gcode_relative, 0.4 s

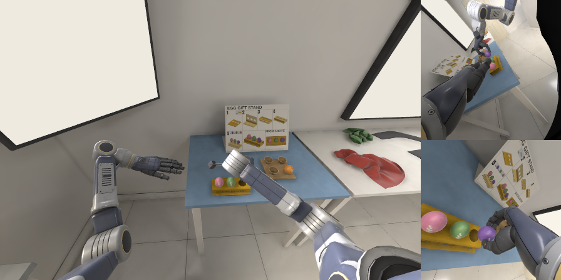R 525 -231 917, -4 -29 -96, 92 -38 8, 33, tips 16 22 124, 24 70 125, 6 71 125, -11 43 56, -22 42 51. L 534 138 936, -1 -30 -95, 4 95 -30, 30, tips 56 -104 75, 27 -144 97, 4 -153 102, -17 -144 98, -40 -121 88. Camera 121 -13 1437, 79 -12 -59, -15 -99 0

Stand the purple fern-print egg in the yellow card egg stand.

T1 G91 G1 X0.1 Y-0.6 Z-7.8 A0.0 B0.0 C0.0 S18.7
T2 G91 G1 X0.0 Y0.0 Z0.0 A0.0 B0.0 C0.0 S30.1
